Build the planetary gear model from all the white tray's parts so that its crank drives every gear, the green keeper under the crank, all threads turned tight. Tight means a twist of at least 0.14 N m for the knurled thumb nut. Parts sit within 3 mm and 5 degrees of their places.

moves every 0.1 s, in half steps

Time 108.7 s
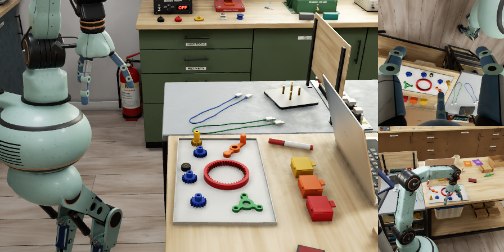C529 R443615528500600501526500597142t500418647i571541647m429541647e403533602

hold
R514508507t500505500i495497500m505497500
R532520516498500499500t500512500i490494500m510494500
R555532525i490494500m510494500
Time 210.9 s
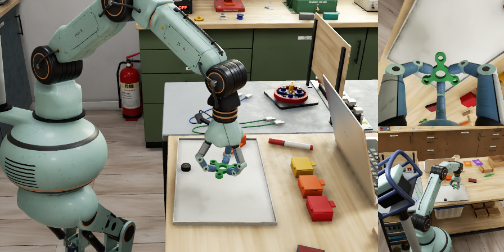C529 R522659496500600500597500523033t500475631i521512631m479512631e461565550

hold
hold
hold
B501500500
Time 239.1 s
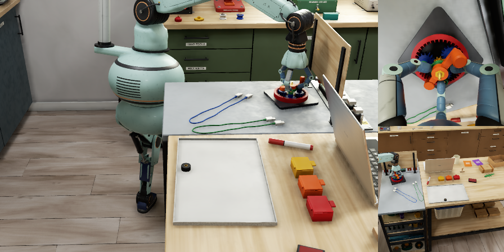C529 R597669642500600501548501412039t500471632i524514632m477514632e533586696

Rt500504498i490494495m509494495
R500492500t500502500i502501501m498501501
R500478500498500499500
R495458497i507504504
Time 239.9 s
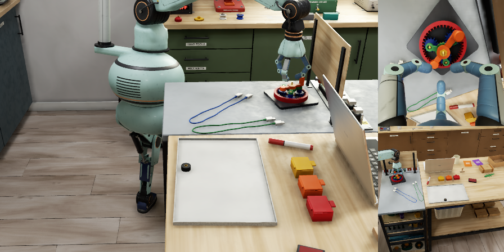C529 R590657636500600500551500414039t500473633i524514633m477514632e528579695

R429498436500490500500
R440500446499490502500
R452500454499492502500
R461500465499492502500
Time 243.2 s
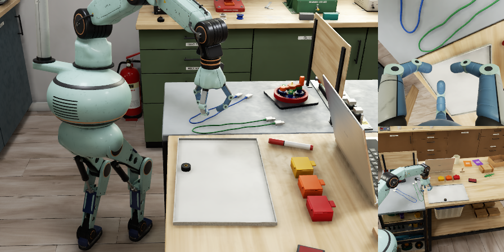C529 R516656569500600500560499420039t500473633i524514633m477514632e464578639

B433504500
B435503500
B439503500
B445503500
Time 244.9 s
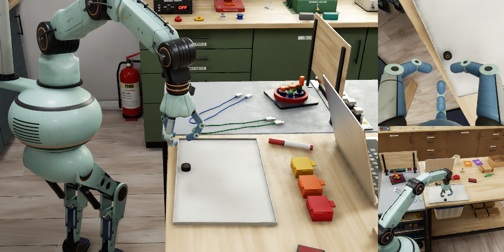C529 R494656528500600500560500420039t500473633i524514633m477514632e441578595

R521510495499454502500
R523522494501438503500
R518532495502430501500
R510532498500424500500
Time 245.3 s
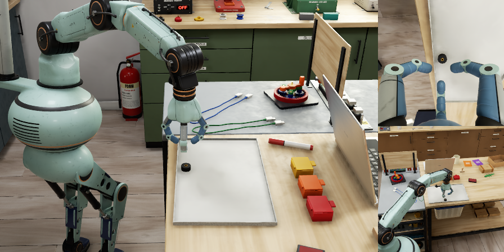C529 R499661526500600500588501453039t500473633i524514633m477514632e444585592

R503522499498422499500
R500512500500420500500
R500504500500420500500
R500502500500422500500
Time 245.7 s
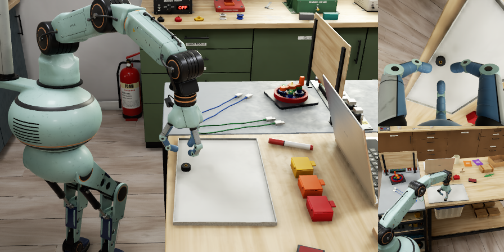C529 R499664526500600500599500511039t500473633i524514633m477514632e444586592

R500500500500426500500
R500500500499434502500
R500500500499446502500
R500500500500470500500
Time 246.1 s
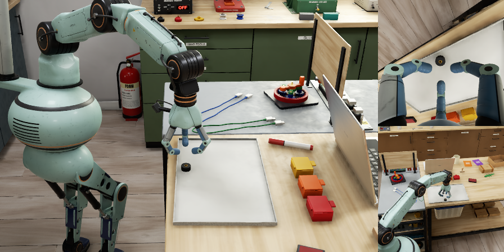C529 R499664526500600500582500557039t500473633i524514633m477514632e444586592

R500500500500490500500
hold
hold
hold
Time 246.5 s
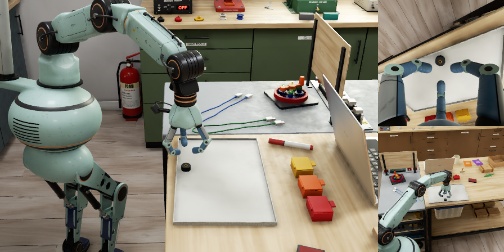C529 R499664526500600500580500561039t500473633i524514633m477514632e444586592

R499516497t500503500i498498499m501499500
R499532497t500505498i494496497m505497498
R499546497t500502500i498498499m502499500
R501548498t500504498i495497497m505497497
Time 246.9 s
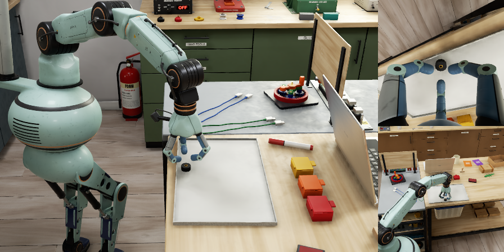C529 R499671526500600500580500560032t500476632i521512631m479512631e445588591

R500542500t500499500i499500500m501500500
R502528501t500502499i496498499m504498499
R508514506t500498501i502501502m498501502
R515504510t500499501
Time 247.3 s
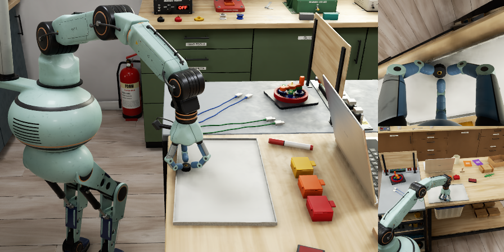C529 R500676526500600500580500560028t500477631i518511631m482511631e446591591

R516500512
R514500512
hold
R498500499
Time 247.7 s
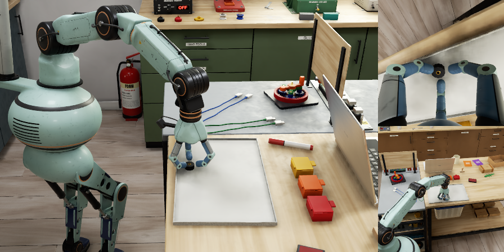C529 R503677528500600500580500560032t500476632i521512632m479512632e447592592

hold
R499500497
hold
hold
hold
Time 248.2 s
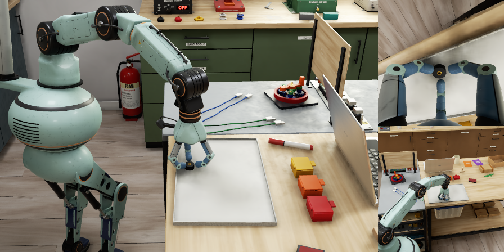C529 R502677528500600500580500560032t500476632i521512632m479512632e447592592

R498500499500472500500t500497500i503502500m497502500
R497500496500446500500
R497500496500438500500
R497500496500440500500
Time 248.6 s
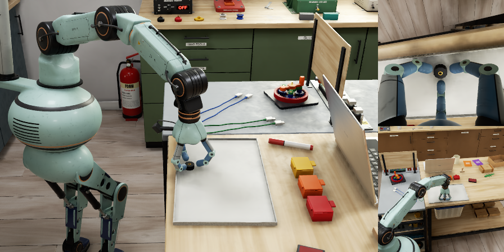C529 R502677528500600500557500582038t500473632i523513632m477514632e447592591

R499506497500462500500
R498514499
R500512500
hold
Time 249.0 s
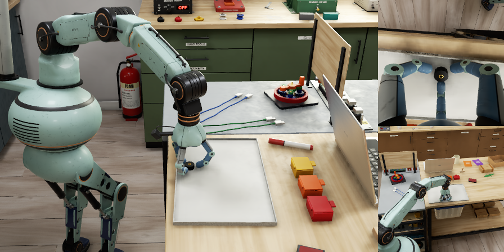C529 R502679527500600500542500591039t500473632i524514632m476514632e447593591

hold
hold
Rt500506500i496498500m504498500
hold
Ri496498500m504498500
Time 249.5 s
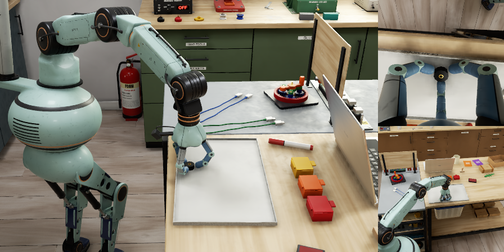C529 R502679527500600500543500590031t500478632i521512632m479512632e447593591

Rt500503500i496498500m504497500
Ri496498500m504497500
Rt500497500i496498500m504497500
Ri496497500m504498500
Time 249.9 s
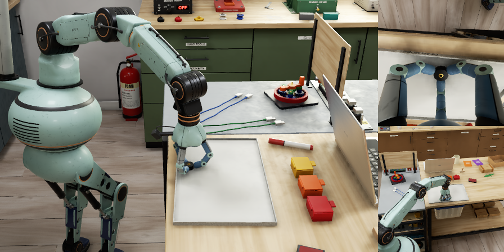C529 R502679527500600500543500590025t500478632i517510633m483510633e447593591

Rt500500499i498499499m502499499
Rt500505498i495497496m505498496
Rt500509497i492496494m508496494
Rt500508497i492495494m508495494
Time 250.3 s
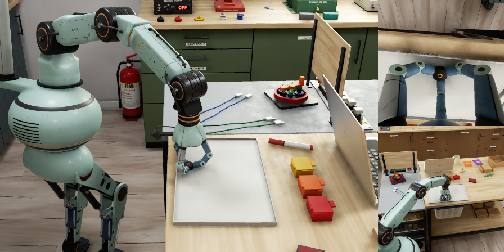C529 R502679527500600500543500590022t500479632i515510632m485509631e447593591

hold
hold
R500484500
R500464500500494500500
R500442500500474500500
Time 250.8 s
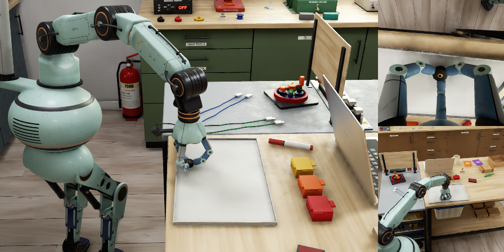C529 R502675527500600500541500591022t500479632i515510631m485509631e446591591

R500432500499450502500
R500430500501432503500
R500440500502424501500
R500456500500428500500
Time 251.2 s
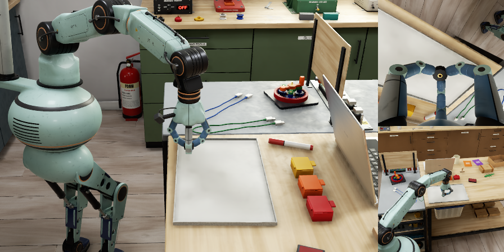C529 R502661527500600500496500600022t500479632i515510631m485509631e445587592

R500468500500438500500
R499484502502464501500
R500496500500488500500
hold
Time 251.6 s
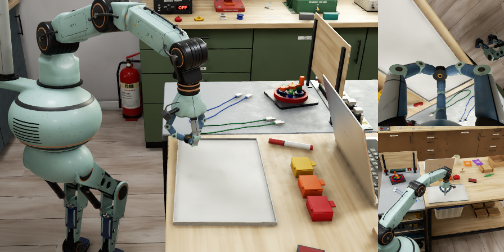C529 R502656527500600500467500594022t500479632i515510631m485509631e444586593

hold
B501500500
B506500500
Rt500507496i492495495m507496496 B514499500
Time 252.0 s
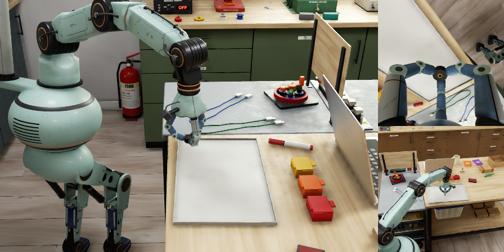C529 R502656528500600500467500594022t500479632i515510631m485509631e445585593

B525499500
B535498500
B545498500
B552498500
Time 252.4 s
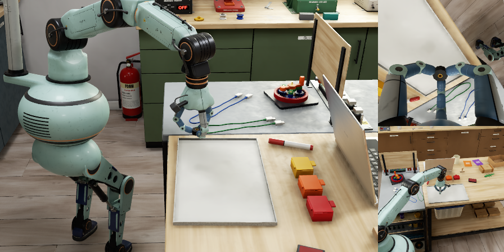C529 R508656540500600500467500594022t500480631i515510632m485510632e451586606

B558497500
B562497500
B565497500
B567497500
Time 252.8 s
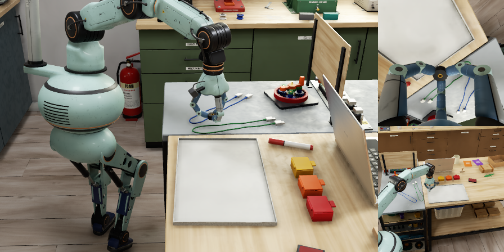C529 R519656561500600500467500594022t500480631i515510632m485510632e464586630

B567497500
B565497500
B562497501
B557497501
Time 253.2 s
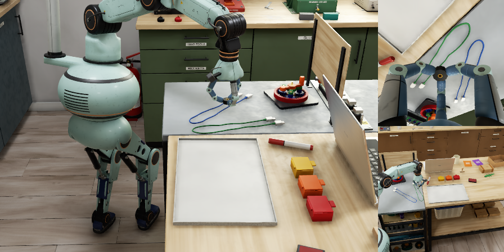C529 R534656590500600500467500594022t500480631i515510632m485510632e477585655

B551498500
B543498500
B534498500
B523499500
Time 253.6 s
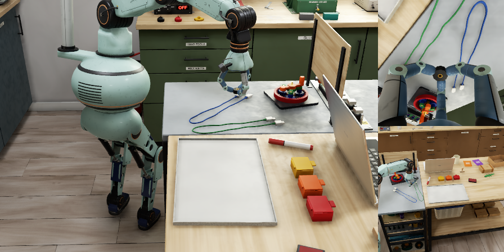C529 R542656606500600500467500594022t500480631i515510632m485510632e486585672

B513499500
B506499500
B505494500
B511487500
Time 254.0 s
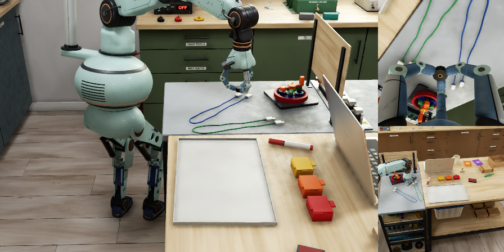C529 R545656610500600500467500594022t500480631i515510632m485510632e488585676

B519480500
B525474500
B529469500
B530468501
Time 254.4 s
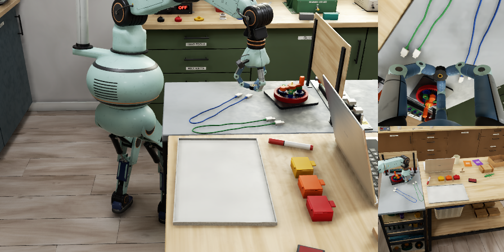C529 R559656615500600500467500594022t500480631i515510632m485510632e502585680

B530468501
B528470500
B524474500
B519479500
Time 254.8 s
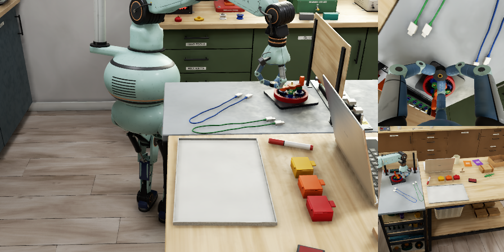C529 R577656621500600500466500594022t500480631i515510632m485510632e519585686

B512486500
Rt500507496i493496496m508497496 B506494500
hold
hold
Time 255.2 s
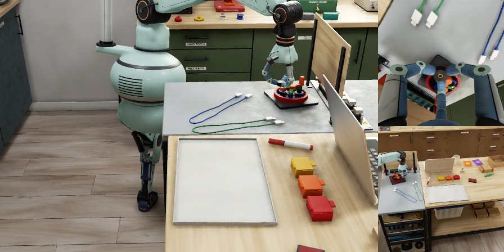C529 R582656622500600500466500594022t500480631i515510632m485510632e524586688

hold
hold
hold
hold
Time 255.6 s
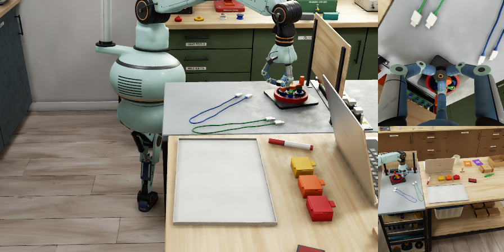C529 R582656622500600500466500594022t500480631i515511632m485511632e524585688

R512500517500494500500
R527502536500488500500
R540502558500484500500
R549502571500482500500
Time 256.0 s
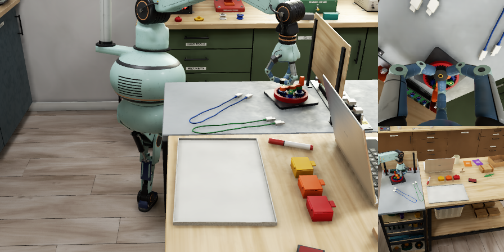C529 R587657630500600500459500591022t500480631i515511632m485511632e527583692

R551504572500482500500
R546504565500482500500
R534504548502484501500
R522500531500486500500
